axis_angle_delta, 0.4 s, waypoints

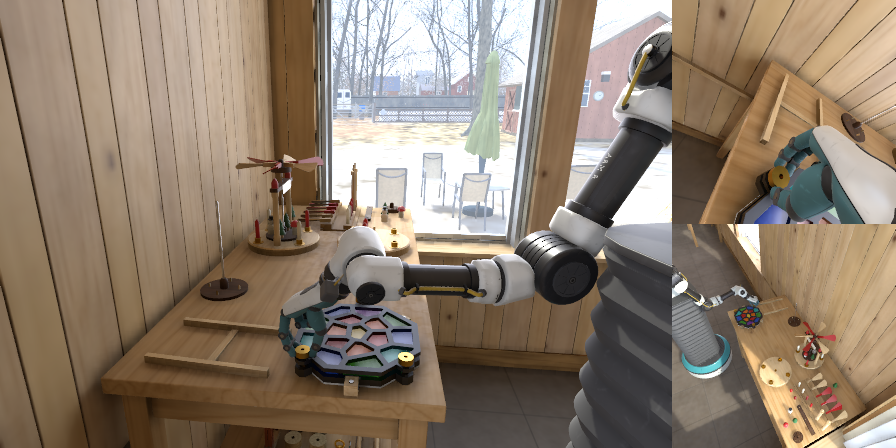R 545 -302 48, -1 0 -100, 88 -47 -1, 18, tips 13 30 124, 24 65 125, 6 62 125, -9 40 60, -21 39 55. Base. Camera 578 369 489, -13 -95 -29, -99 14 0

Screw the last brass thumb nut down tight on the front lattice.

position: 0.2 0.1 0.0; rotation: -0.01 -0.01 -1.00 50.4; gripper: 0.4; thumb: 0.5 1.6 -0.5; index: -0.1 -0.8 -0.2; middle: 0.0 -0.6 -0.2; ring: 0.0 0.1 -0.4; little: 0.0 0.1 -0.3
base: 0.0 0.0 0.0
